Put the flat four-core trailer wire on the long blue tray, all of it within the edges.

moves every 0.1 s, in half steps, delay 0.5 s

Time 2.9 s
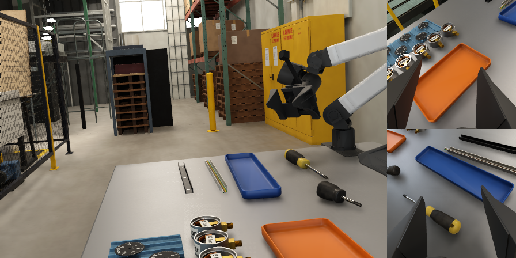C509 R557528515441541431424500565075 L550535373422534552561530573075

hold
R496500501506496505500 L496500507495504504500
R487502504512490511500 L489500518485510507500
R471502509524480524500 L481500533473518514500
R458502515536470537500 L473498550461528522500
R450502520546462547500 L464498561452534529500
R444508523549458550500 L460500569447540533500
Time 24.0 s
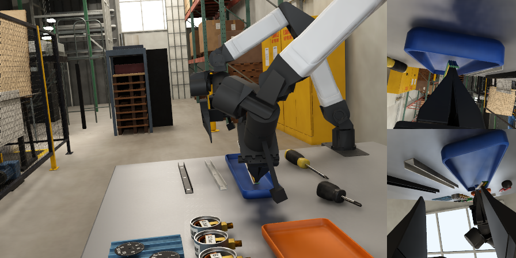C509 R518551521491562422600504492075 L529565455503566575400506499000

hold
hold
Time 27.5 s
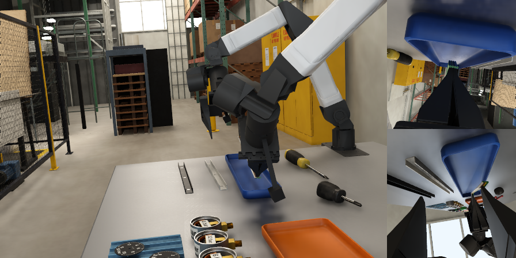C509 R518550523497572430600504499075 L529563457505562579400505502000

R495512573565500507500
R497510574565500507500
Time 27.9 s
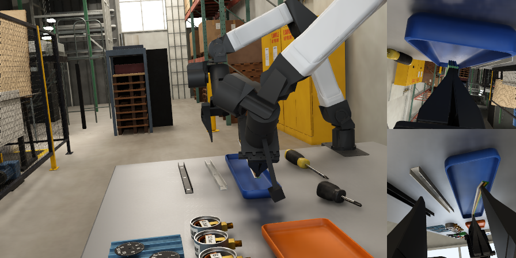C509 R518553523498586448600505505075 L529563457505562579400505502000

hold
R497496578537504503500
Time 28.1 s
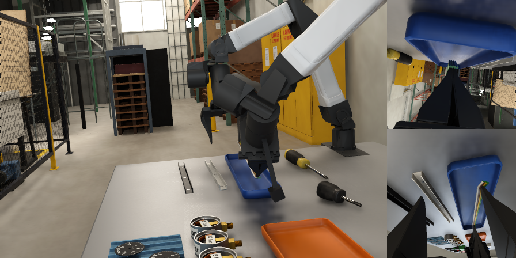C509 R518554523498591458600506507075 L530563457505562579400505503000

hold
hold
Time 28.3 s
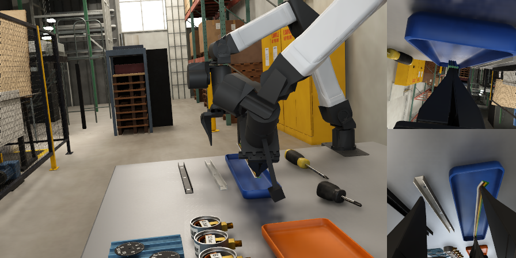C509 R518556523497595468599506509075 L530563458505561579400505503000

hold
hold
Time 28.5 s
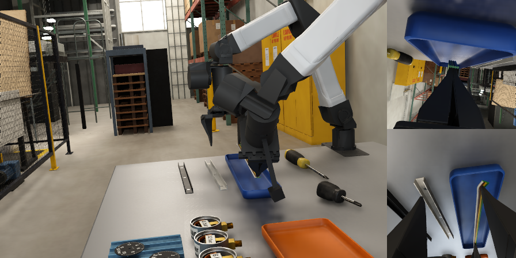C509 R518556523497596473599506511075 L530563458505561579400505503000

hold
hold
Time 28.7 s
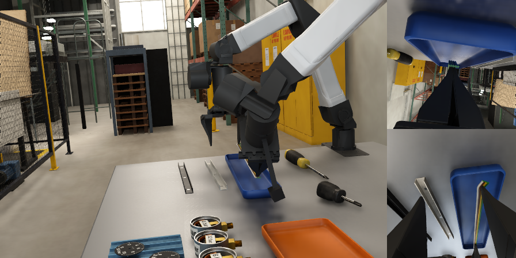C509 R517556523497596473599507511075 L530562458505561579400505503000

hold
hold
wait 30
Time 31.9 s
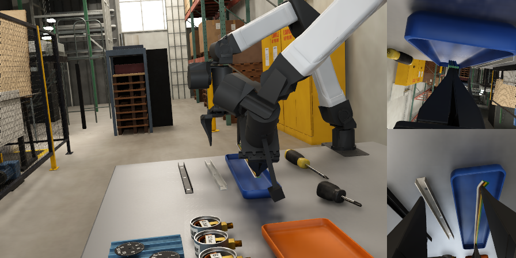C509 R517556523497596473599507511075 L530562458505561579400505503000

L512520484
L510526484
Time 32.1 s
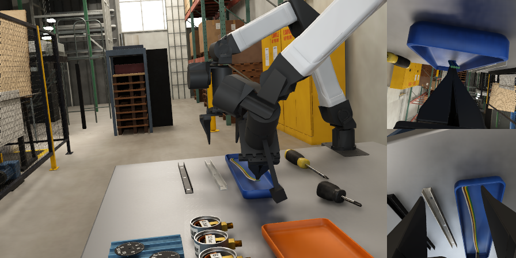C509 R516556529495598482599507509075 L529564455504565576400506500000

L507524488
L503524489495498497520
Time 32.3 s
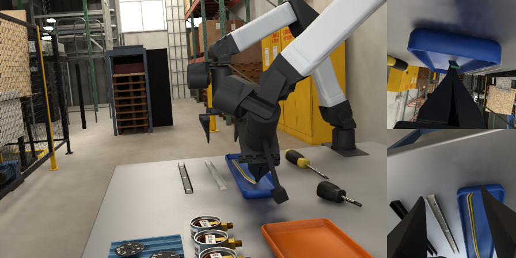C509 R516556531494599485599507509075 L529564454503566575400506499000

hold
L501520491
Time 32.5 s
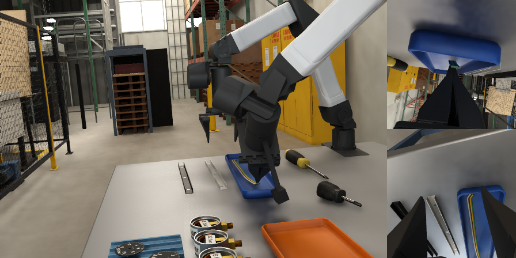C509 R516556531494599486599507509075 L529565454503566575400507498000

hold
hold
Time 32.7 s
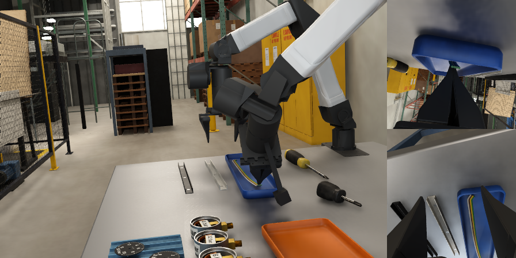C509 R516556531494599486599507509075 L530566453504567574400508498000

R510492512499500498500 L500508492
R512482511491502499500 L501496491
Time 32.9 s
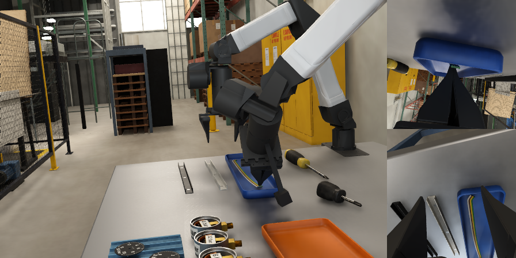C509 R516556531494599486599507509075 L530566453504567574400508498003

R509468508479504498500 L503476489498498501500
R505456503469504501500 L500454487
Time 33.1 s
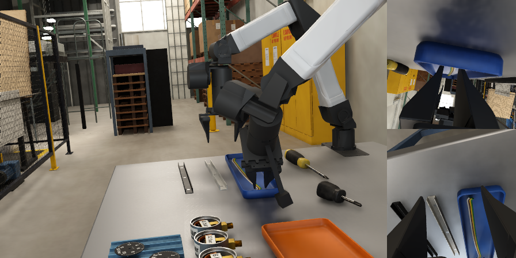C509 R516556531494599486599507509075 L530567453504567574400508498020

R498446501463506503500 L497434489501498504500
R496442499460506506500 L494426487504500505505
R498442501460506506500 L493426485506500506500
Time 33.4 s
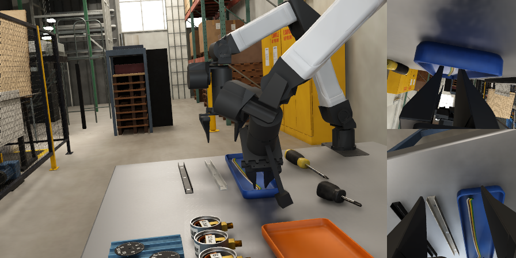C509 R516556531494599486599507509075 L530567453504567574400508498020

R504444499459506504500 L497428482506500506526
R506446498459506504500 L499430482506500505500
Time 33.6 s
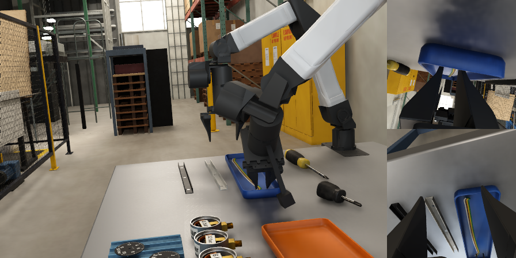C509 R518555532496598480600505507075 L531566452505568573401510498020

R506448498459508504500 L500432479505500503525
R507452502461508503500 L501436475507500502500
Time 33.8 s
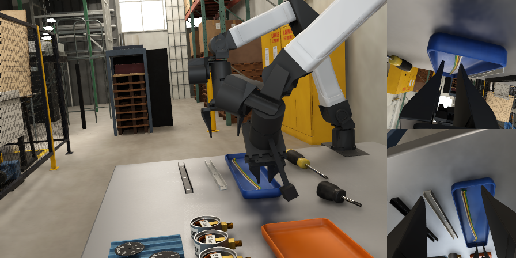C509 R518551533497595469600505504075 L532562451505568573401511497020

R507456502464506505500 L504440474507500504503
R505468503472506504500 L504448478
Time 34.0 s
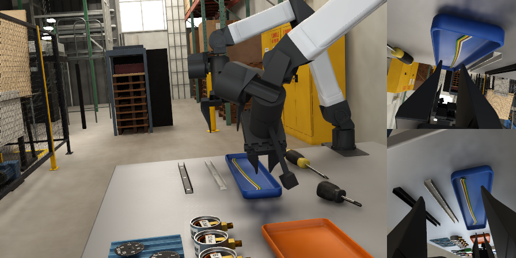C509 R518547533495590456600506501075 L532556449504567574401510497025

R500480500480506502500 L502458487
R498488501488504502500 L498470492
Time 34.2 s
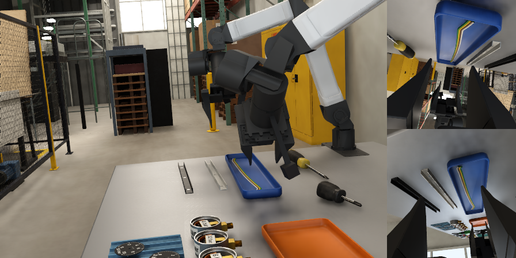C509 R519543532495583444600505498075 L532551447504567575400509497051

hold
hold
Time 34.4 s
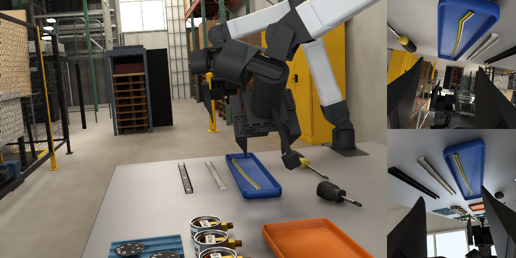C509 R520539533493575434600505495075 L532546445504566575401510496072

hold
hold
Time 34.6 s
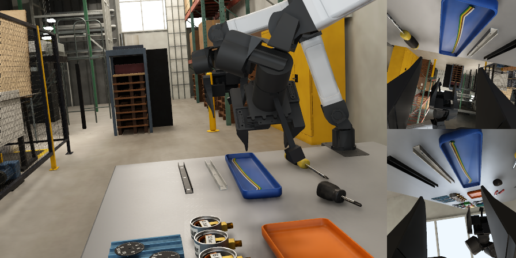C509 R521536533491568427600506493075 L533543442503565576401509496074

hold
hold
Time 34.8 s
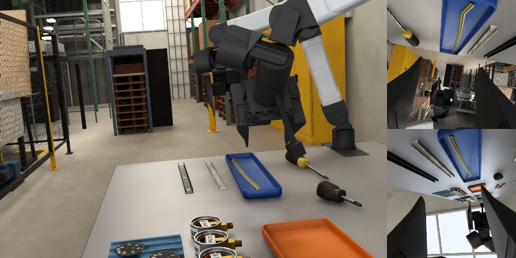C509 R521535533490565425599506491075 L533541441503565576401509496074

hold
hold
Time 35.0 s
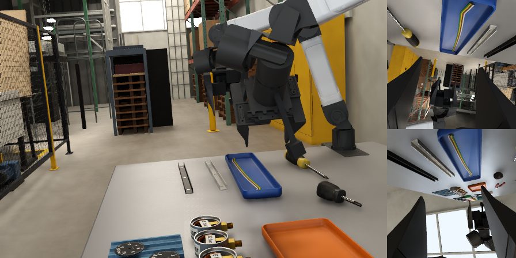C509 R521535533489565425599506491075 L533541441503565576401509496074

hold
hold
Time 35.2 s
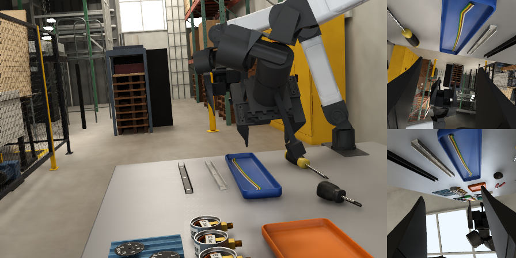C509 R521535533489565425599506491075 L533541441503565576401509496074

hold
hold
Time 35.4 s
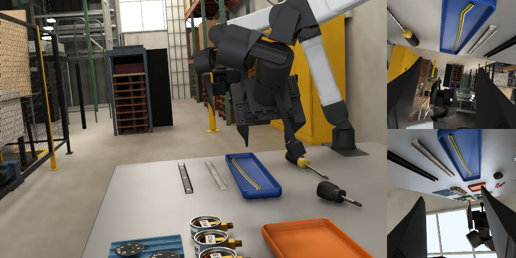C509 R521535533489565425599506491075 L533541441503565576401509496074

hold
hold
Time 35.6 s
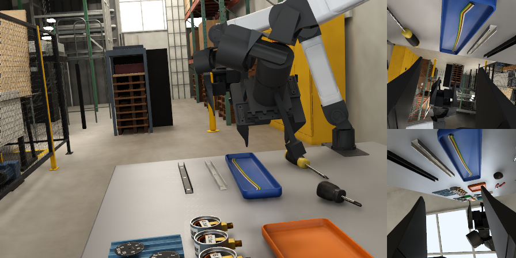C509 R521535533489565425599506491075 L533541441503565576401509496074

done
